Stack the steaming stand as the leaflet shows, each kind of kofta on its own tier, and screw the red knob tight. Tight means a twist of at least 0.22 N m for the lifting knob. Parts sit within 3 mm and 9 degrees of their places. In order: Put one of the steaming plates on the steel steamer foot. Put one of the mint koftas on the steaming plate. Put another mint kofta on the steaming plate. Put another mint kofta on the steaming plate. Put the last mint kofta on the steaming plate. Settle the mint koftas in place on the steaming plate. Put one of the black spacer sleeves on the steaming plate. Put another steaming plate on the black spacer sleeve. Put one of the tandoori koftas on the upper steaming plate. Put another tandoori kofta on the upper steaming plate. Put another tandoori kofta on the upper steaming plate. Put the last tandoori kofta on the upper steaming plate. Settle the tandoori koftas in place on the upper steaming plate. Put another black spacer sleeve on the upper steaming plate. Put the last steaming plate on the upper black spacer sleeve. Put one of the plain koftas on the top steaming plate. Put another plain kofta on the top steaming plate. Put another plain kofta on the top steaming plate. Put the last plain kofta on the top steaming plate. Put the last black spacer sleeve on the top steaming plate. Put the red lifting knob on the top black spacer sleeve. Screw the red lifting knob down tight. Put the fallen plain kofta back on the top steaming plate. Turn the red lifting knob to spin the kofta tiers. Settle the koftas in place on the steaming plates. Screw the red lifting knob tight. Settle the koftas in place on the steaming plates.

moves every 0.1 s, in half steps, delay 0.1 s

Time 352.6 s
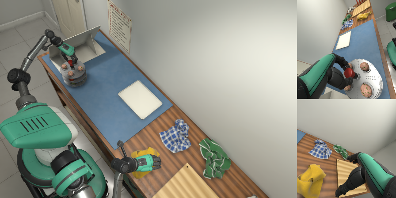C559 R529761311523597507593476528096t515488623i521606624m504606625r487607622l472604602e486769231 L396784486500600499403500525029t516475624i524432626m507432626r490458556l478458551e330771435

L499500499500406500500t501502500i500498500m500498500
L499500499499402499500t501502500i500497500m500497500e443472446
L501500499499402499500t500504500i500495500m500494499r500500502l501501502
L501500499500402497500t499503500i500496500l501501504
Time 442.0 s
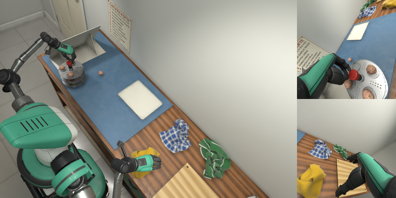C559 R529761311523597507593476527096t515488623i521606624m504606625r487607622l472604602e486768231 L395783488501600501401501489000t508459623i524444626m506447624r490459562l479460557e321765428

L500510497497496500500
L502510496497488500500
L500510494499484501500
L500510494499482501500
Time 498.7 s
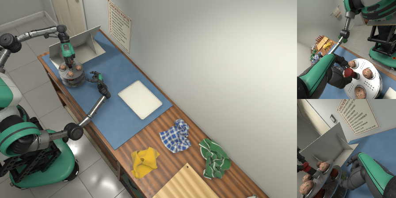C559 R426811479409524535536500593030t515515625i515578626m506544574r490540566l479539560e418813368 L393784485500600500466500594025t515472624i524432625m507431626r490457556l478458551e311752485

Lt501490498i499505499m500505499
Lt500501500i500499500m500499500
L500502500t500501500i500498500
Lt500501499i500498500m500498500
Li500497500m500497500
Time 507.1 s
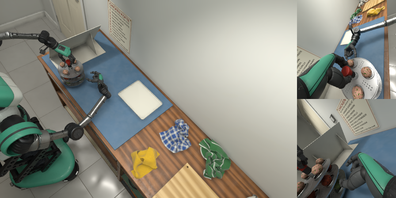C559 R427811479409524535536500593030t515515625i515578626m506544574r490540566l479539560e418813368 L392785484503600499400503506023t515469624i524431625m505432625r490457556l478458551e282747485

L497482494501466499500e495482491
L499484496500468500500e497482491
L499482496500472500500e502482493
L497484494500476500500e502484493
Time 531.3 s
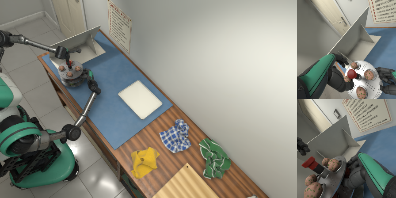C559 R408811485410525535536500593021t515521624i515570626m507544569r490541561l478540556e413818368 L393778483499600504534504406056t515488624i524418626m506417625r490460566l479461560e317725467

Rt500501500i500499500
Rt500499500i500501500
Rt500499500i500502500
Rt500498500i500502500
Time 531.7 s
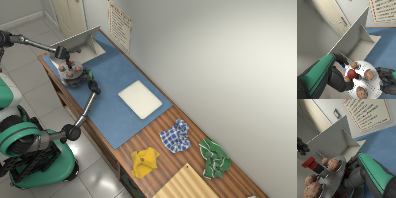C559 R408811485410525535536500593022t515520624i515571626m507544569r490541561l478540556e413818368 L393778483499600504534504406056t515488624i524418626m506417625r490460566l479461560e317725467

Rt500498500i500503500
Rt500495500i500506500m500500501r500500501l500500501
Rt500497500m500500502r500500502l500500502
Rt500499500m500500504r500499503
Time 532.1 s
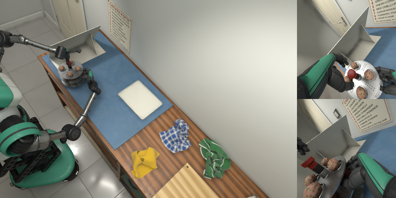C559 R408812485410525535536500593028t515517624i515575626m506544570r490541562l478540556e413818368 L393778483499600504534504406056t515488624i524418626m506417625r490460566l479461560e317725467

Rr500500502
Rm500500503r500500502l500500501
Rr500500502
hold
Rl501499501
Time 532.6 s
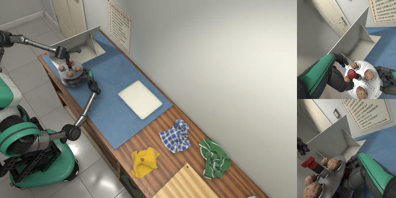C559 R408812485410525535536500593029t515516624i515577626m506544574r490540566l478540558e413818368 L393778483499600504534504406056t515488624i524418626m506417625r490460566l479461560e317725467

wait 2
R499498499
R500498497
R500498497
R500498497
R500498497
hold
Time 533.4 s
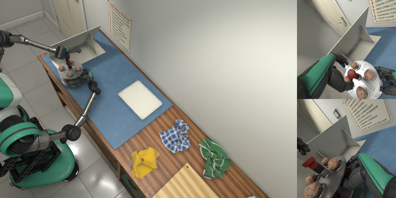C559 R408811485410525535536500593029t515516624i515577626m506544574r490540566l479539559e413819368 L393778483499600504534504406056t515488624i524418626m506417625r490460566l479461560e317725467

hold
Rt500503500i500495500
Rt500505500i500493500
Rt500505500
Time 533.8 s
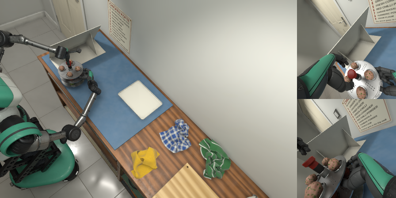C559 R408811484410525535536500593027t515518624i515575626m506544574r490540566l479539559e413819368 L393778483499600504534504406056t515488624i524418626m506417625r490460566l479461560e317725467

Rt500505500i500493500
Rt500504500i500493500
Rt500502500i501496499
Rt500503499i501495498m500500498r500500498l500500499
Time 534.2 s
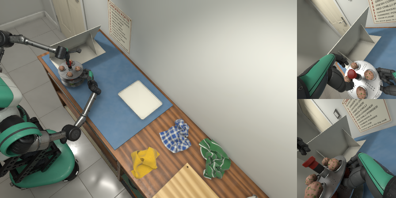C559 R408811484410525535536500593021t515521625i515570626m507544574r490540566l479539559e413819368 L393778483499600504534504406056t515488624i524418626m506417625r490460566l479461560e317725467

Rt500504499m500500497r500500497l500500498
Ri500497499m500500497
Rm500500497r500501498l500500498
hold
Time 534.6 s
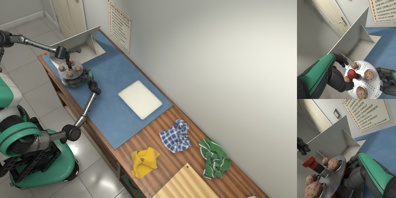C559 R408811484410525535536500593021t515520624i515569625m507544571r490540563l479539557e413819368 L393778483499600504534504406056t515488624i524418626m506417625r490460566l479461560e317725467

hold
hold
hold
R499498499
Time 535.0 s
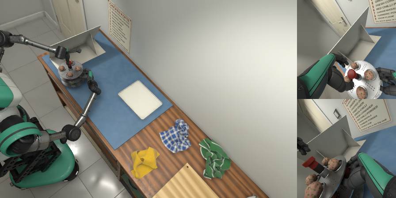C559 R408811484410525535536500593021t515520624i515569625m507544570r490541563l479539556e413819368 L393778483499600504534504406056t515488624i524418626m506417625r490460566l479461560e317725467

hold
R500496500
hold
R500496503
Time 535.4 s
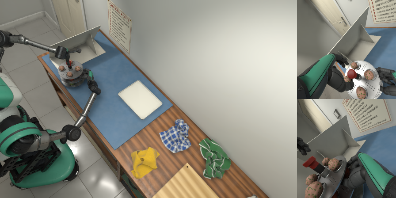C559 R408811484410525535536500593021t515520624i515569625m507544570r490541563l479539556e413819368 L393778483499600504534504406056t515488624i524418626m506417625r490460566l479461560e317725467

hold
R500498503
R500500503
hold
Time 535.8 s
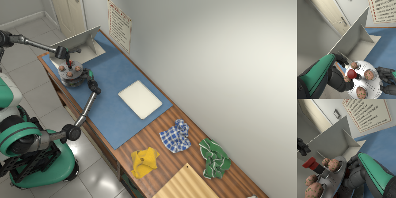C559 R408811485410525535536500593021t515520624i515569625m507544570r490541563l479539556e413818368 L393778483499600504534504406056t515488624i524418626m506417625r490460566l479461560e317725467

R499500501
hold
R500502500
R500502500
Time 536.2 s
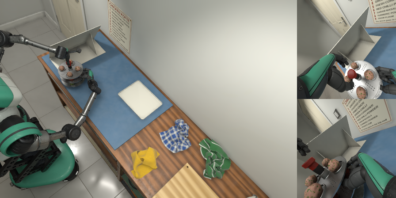C559 R408811485410525535536500593021t515520624i515569625m507544570r490541563l479539556e413818369 L393778483499600504534504406056t515488624i524418626m506417625r490460566l479461560e317725467

hold
Rt502504500r500500499l500501499
Rt501503500i500498500
Rt500501500i500499500l501500500
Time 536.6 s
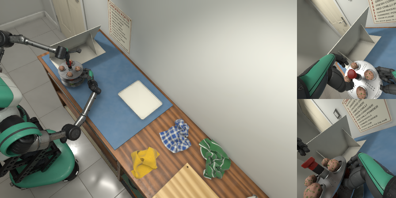C559 R408811485410525535536500593021t516520625i515569625m507544570r490541562l478540556e413818369 L393778483499600504534504406056t515488624i524418626m506417625r490460566l479461560e317725467

Rt499499500i500501500r500500501l500499501
Rt499498500i500501500
Rt499498500i500502500
Rt500497500i500502500
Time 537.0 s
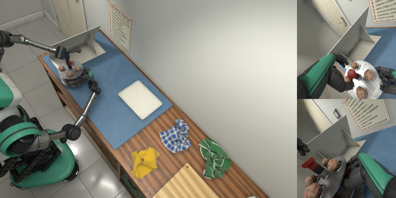C559 R408811485410525535536500593023t515519625i515571625m507544570r490541563l478539557e413818369 L393778483499600504534504406056t515488624i524418626m506417625r490460566l479461560e317725467

Rt500496500i500505500m500500501
Rt500498500i500505500m500500503r500500502l501500502
hold
Rm500500503
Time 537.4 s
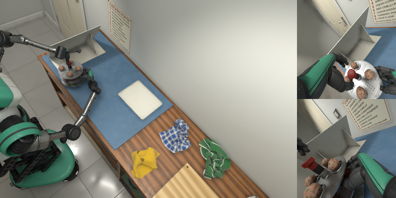C559 R408811485410525535536500593029t515516625i515576625m507544571r490541564l479539558e413818369 L393778483499600504534504406056t515488624i524418626m506417625r490460566l479461560e317725467

Rr500499501l500500501
Rr500499501l500500501
hold
Rm500500501
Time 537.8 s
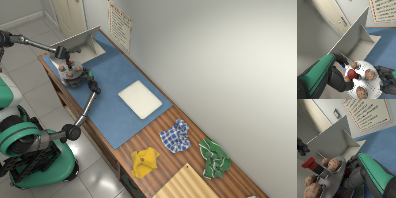C559 R408811485410525535536500593029t515516625i515577625m507544574r491540565l479539559e413818369 L393778483499600504534504406056t515488624i524418626m506417625r490460566l479461560e317725467

hold
hold
hold
hold
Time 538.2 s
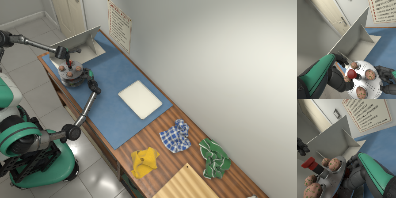C559 R408811485410525535536500593029t515516625i515577625m507544574r491540566l479539559e413818369 L393778483499600504534504406056t515488624i524418626m506417625r490460566l479461560e317725467

hold
R513500493
R529500489
R540498484
R543498484
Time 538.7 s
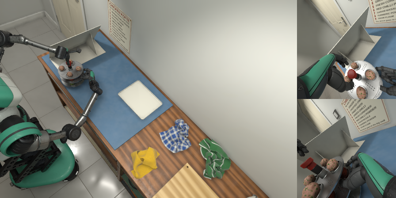C559 R412811484410525535536500593029t515516625i515577625m507544574r491540566l479539559e413818368 L393778483499600504534504406056t515488624i524418626m506417625r490460566l479461560e317725467

R541500482
R540500484
R539498485
R533498488
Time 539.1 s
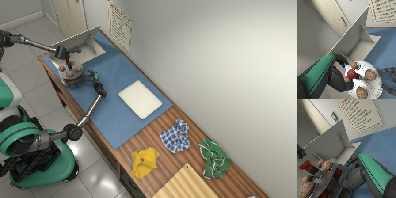C559 R420811481410525535536500593029t515516625i515577625m507544574r491540566l479539559e415816368 L393778483499600504534504406056t515488624i524418626m506417625r490460566l479461560e317725467

R520498492
R507500496
hold
hold
hold
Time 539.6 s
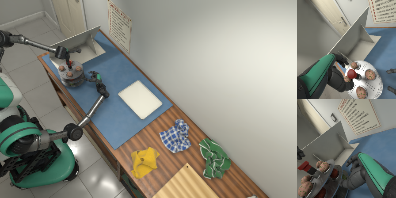C559 R423811479410525535536500593029t515516625i515577625m507544574r491540566l479539559e417814368 L393778483499600504534504406056t515488624i524418626m506417625r490460566l479461560e317725467

R500514500500500497500
R500528500499500496500
R499540501497498494500
R499542501497498494500
R499538501499500493500
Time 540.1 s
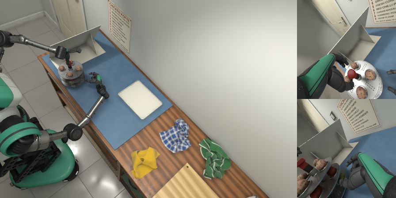C559 R423816479410527535536500593029t515516625i515577625m507544574r491540566l479539559e416815368 L393778483499600504534504406056t515488624i524418626m506417625r490460566l479461560e317725467

R499532501497500494500
R499518501499500496500
hold
hold
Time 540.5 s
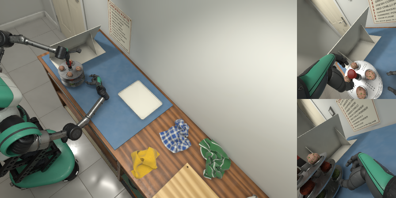C559 R423823480411531534535500594029t515516625i515577625m507544574r491540566l479539559e415816369 L393778483499600504534504406056t515488624i524418626m506417625r490460566l479461560e317725467

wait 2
R499500501
R494502503
R490502504
R487502504500502503500
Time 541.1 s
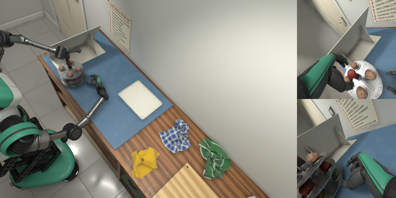C559 R423823480411531534535500593029t515516625i515577625m507544574r491540566l479539559e415816369 L393778483499600504534504406056t515488624i524418626m506417625r490460566l479461560e317725467

R489502505
R489502505e500500497
R490502504
R489500503
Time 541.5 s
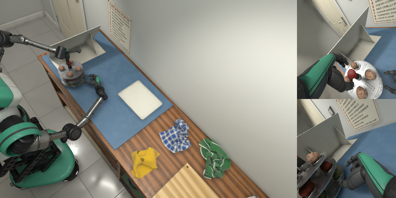C559 R421824481411530535536500593029t515516625i515577625m507544574r491540566l479539559e414817368 L393778483499600504534504406056t515488624i524418626m506417625r490460566l479461560e317724467

R487502504
R487502504
R487502504
R487500504
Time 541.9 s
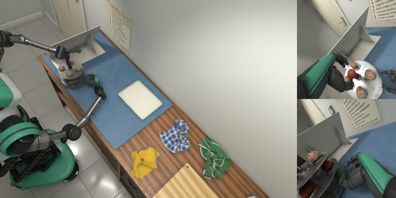C559 R418824482411530535536500593029t515516625i515577625m507544574r491540566l479539559e414817368 L393778483499600504534504406056t515488624i524418626m506417625r490460566l479461560e317724467

R489498505
R489498505501500501500
R489500505
R487500504
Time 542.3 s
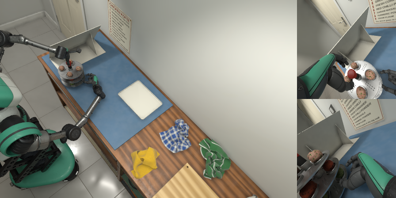C559 R416824483411530535536500593029t515516625i515577625m507544574r491540566l479539559e413818368 L393778483499600504534504406056t515488624i524418626m506417625r490460566l479461560e317724467

R487500504
R487500504
R487500504
R489498503
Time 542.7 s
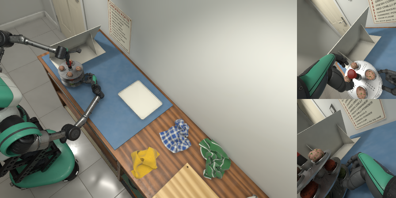C559 R414824484411529535536500593029t515516625i515577625m507544574r491540566l479539559e412819369 L393778483499600504534504406056t515488624i524418626m506417625r490460566l479461560e317724467

R489500503
R490500504
R489500505
R489498505
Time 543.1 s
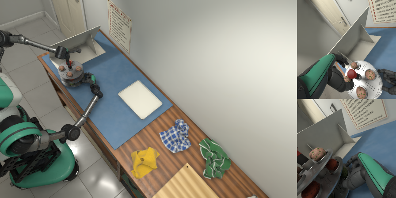C559 R411824485411529535536500593029t515516625i515577625m507544574r491540566l479539559e411819369 L393778483499600504534504406056t515488624i524418626m506417625r490460566l479461560e317724467

R490500504
hold
R499498499
hold
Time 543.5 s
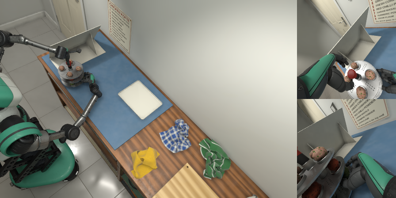C559 R410824486411529535536500593029t515516625i515577625m507544574r491540566l479539559e411820369 L393778483499600504534504406056t515488624i524418626m506417625r490460566l479461560e317724467

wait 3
Rt500504500i500497500
R499498499t500506500i500495500
Rt500506500i500495500
Rt500506500i500495500
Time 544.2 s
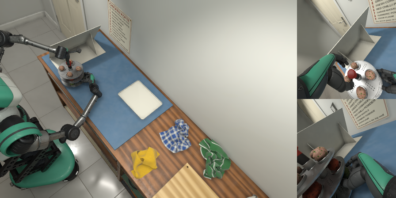C559 R410824485411529535536500593025t515519625i515574625m507544574r491540566l479539559e411820369 L393778483499600504534504406056t515488624i524418626m506417625r490460566l479461560e317724467

R500500500t500505500i500495500
Rt500501500i500499500
Rt500504499i500496499m500500499r500500499l500500499
Rm500500497r500501498l500500498
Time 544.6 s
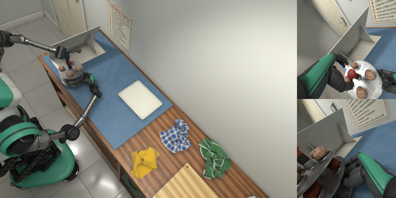C559 R410824485411529535536500593020t515522625i515571626m507544574r491540566l479539559e411820369 L393778483499600504534504406056t515488624i524418626m506417625r490460566l479461560e317724467

Rt500506499i500494499
Rm500500497r499500498l500501498
Rm500500498r499500498
Rm500500498
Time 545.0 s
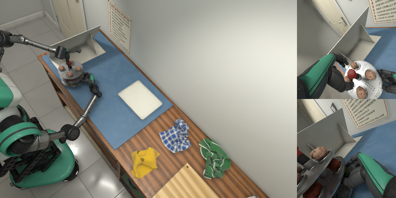C559 R410824485411529535536500593019t515523625i515571625m507544571r490541563l479539557e411820369 L393778483499600504534504406056t515488624i524418626m506417625r490460566l479461560e317724467

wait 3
R500498500
hold
R499496499
R496496498
R493498498
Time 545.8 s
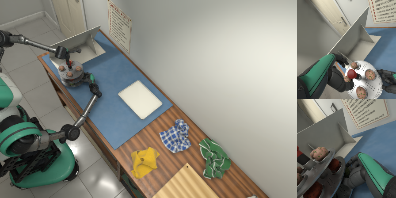C559 R409824485411529535536500593019t515523625i514571625m507544569r490541562l478540556e411820369 L393778483499600504534504406056t515488624i524418626m506417625r490460566l479461560e317724467

R493500498
R493500498
hold
R496500498
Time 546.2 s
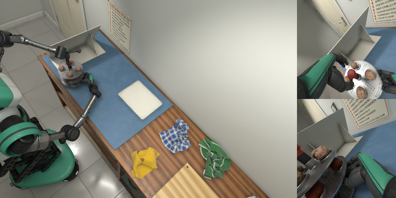C559 R408824485411529535536500593019t515523625i514571625m507544569r490541562l478540556e410820368 L393778483499600504534504406056t515488624i524418626m506417625r490460566l479461560e317724467

R499502499
hold
hold
hold
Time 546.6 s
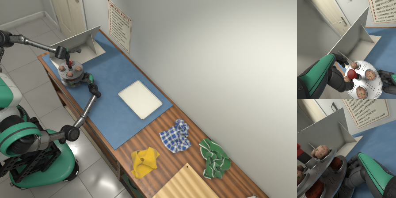C559 R408824485411529535536500593019t515523625i514571625m507544569r490541562l478540556e410821368 L393778483499600504534504406056t515488624i524418626m506417625r490460566l479461560e317724467

hold
Rt500504499i501496499
Rt500501500i500499500
Rt500499500i500501500
R500500500t500499500i500501500
Rt500498500i500502500
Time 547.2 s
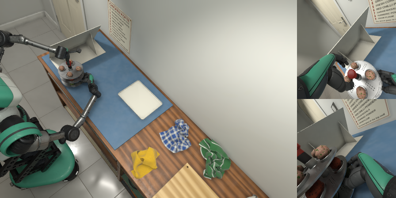C559 R408824485411529535536500593021t515522625i515571626m507544569r490541562l478540556e410821368 L393778483499600504534504406056t515488624i524418626m506417625r490460566l479461560e317724467

Rt500497500i500503500
Rt500494500i500506500m500500501r500500501
Rm500500503r500500502l500500501
Rt500497500i500503500m500500504l500500502
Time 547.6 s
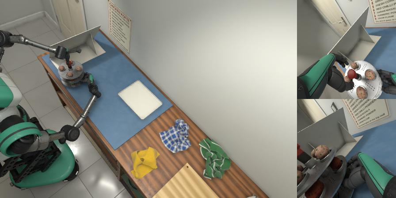C559 R408824485411529535536500593026t515519625i515575626m507544570r490541562l478540556e410821368 L393778483499600504534504406056t515488624i524418626m506417625r490460566l479461560e317724467

Rr500500502
Rr500500502
hold
Rm499500501l501499501
hold
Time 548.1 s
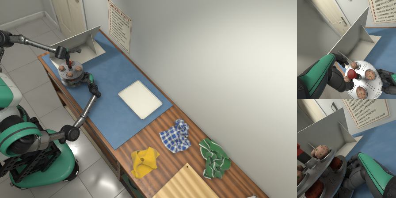C559 R408824485411529535536500593030t515516625i515578626m506544574r490541566l478539559e410821368 L393778483499600504534504406056t515488624i524418626m506417625r490460566l479461560e317724467

hold
R513500493i500499500
R529500486
R540498484
R540498484
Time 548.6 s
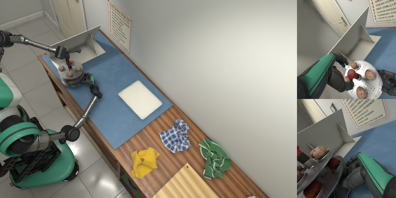C559 R412824483411529535536500593030t515516625i515577626m506544574r490541566l479539559e411820367 L393778483499600504534504406056t515488624i524418626m506417625r490460566l479461560e317724467

R543496484
R543496484
R539496485
R531496487
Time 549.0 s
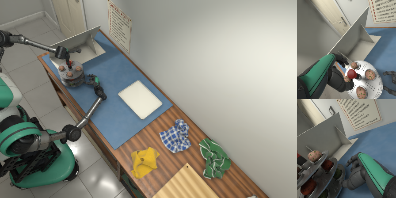C559 R420824480411529535536500593030t515516625i515577626m506544574r490541566l479539559e413818367 L393778483499600504534504406056t515488624i524418626m506417625r490460566l479461560e317724467

R519496493
hold
hold
hold
hold
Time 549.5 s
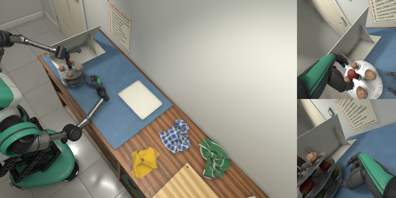C559 R423823479411529535536500593030t515516625i515577626m506544574r490541566l479539559e415816367 L393778483499600504534504406056t515488624i524418626m506417625r490460566l479461560e317724467

R484502504
R470502509499500501500
R459502512
R459500515
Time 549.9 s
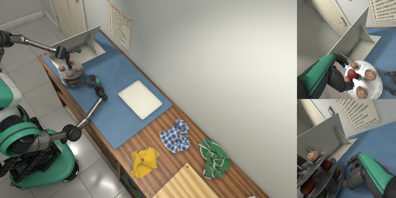C559 R420824480411529535536501593030t515516625i515577626m506544574r490541566l479539559e414818367 L393778483499600504534504406056t515488624i524418626m506417625r490460566l479461560e317724467

R457502516
R459502515e494508500
R463500513
R469498511
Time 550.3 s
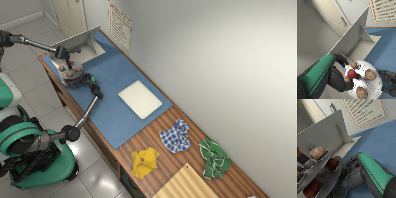C559 R411824483411529534536501593030t515516625i515577626m506544574r490541566l479539559e412820367 L393778483499600504534504406056t515488624i524418626m506417625r490460566l479461560e317724467

R479498507
hold
hold
Rt500504500i500497500
R500500500t500506500i500494500
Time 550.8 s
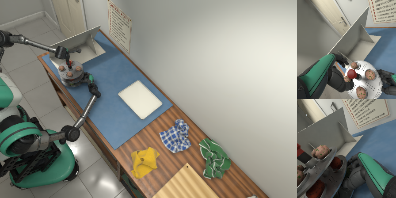C559 R408824485411529535536501593030t515516625i515577626m506544574r490541566l479539559e411821367 L393778483499600504534504406056t515488624i524418626m506417625r490460566l479461560e317724467

hold
Rt500505500i500494500
Rt500505500i500494500
Rt500506500i500497500
